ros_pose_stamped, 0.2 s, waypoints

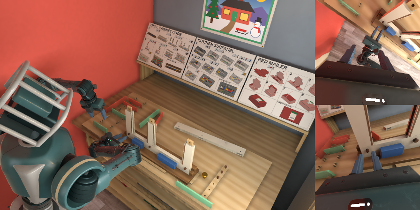R 517 90 85, 97 2 -23, 2 -100 0, 24. L 404 137 290, 24 -1 -97, 36 -93 9, 66. Base. Camera -204 -742 1154, 62 50 -61, 64 -77 3
right_pose: {position: {x: 0.5174, y: 0.0902, z: 0.0853}, orientation: {x: -0.786, y: -0.007, z: -0.619, w: 0.004}}
right_gripper: {position: 0.0243}
left_pose: {position: {x: 0.4040, y: 0.1370, z: 0.2898}, orientation: {x: 0.975, y: 0.186, z: 0.120, w: 0.026}}
left_gripper: {position: 0.0663}
base: {forward: 0.0000, left: 0.0000, turn_left: 0.000}

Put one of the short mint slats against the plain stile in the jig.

right_pose: {position: {x: 0.5176, y: 0.0900, z: 0.0853}, orientation: {x: -0.786, y: -0.007, z: -0.619, w: 0.005}}
left_pose: {position: {x: 0.4041, y: 0.1367, z: 0.2898}, orientation: {x: 0.975, y: 0.186, z: 0.120, w: 0.026}}
base: {forward: -0.0011, left: -0.0089, turn_left: 0.000}
